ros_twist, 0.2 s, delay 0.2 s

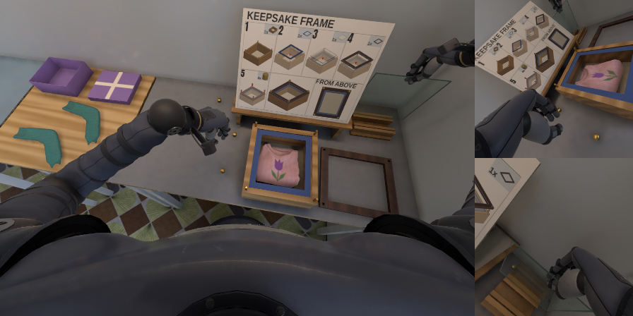R 594 -567 1010, -1 0 -100, 100 -5 -1, 0, tips 15 41 124, 21 53 126, 5 52 124, -12 49 121, -28 50 109. L 407 57 953, 0 0 -100, -71 71 0, 12, tips 15 -33 125, 21 -60 126, 4 -60 125, -13 -61 121, -27 -63 109. Base. Head 0 66. Camera 110 -1 1468, 41 0 -91, 0 -100 0

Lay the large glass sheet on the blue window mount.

right_twist: {linear: {x: 0.001, y: 0.002, z: 0.048}, angular: {x: 0.00, y: 0.00, z: 0.00}}
right_gripper: {position: 0.000}
right_thumb: {thumb_x: 0.000, thumb_y: 0.000, thumb_z: 0.000}
right_index: {index_x: 0.000, index_y: 0.000, index_z: 0.000}
right_middle: {middle_x: 0.000, middle_y: 0.000, middle_z: 0.000}
right_ring: {ring_x: -0.003, ring_y: 0.008, ring_z: 0.002}
right_little: {little_x: 0.000, little_y: 0.000, little_z: 0.000}
left_twist: {linear: {x: 0.000, y: 0.000, z: 0.000}, angular: {x: 0.00, y: 0.00, z: 0.00}}
left_gripper: {position: 0.012}
left_thumb: {thumb_x: 0.000, thumb_y: 0.000, thumb_z: 0.000}
left_index: {index_x: 0.000, index_y: 0.000, index_z: 0.000}
left_middle: {middle_x: 0.000, middle_y: 0.000, middle_z: 0.000}
left_ring: {ring_x: 0.000, ring_y: 0.000, ring_z: 0.000}
left_little: {little_x: 0.000, little_y: 0.000, little_z: 0.000}
cmd_vel: {linear: {x: 0.000, y: 0.000}, angular: {z: 0.00}}
head: {pan: 0.00, tilt: 0.00}
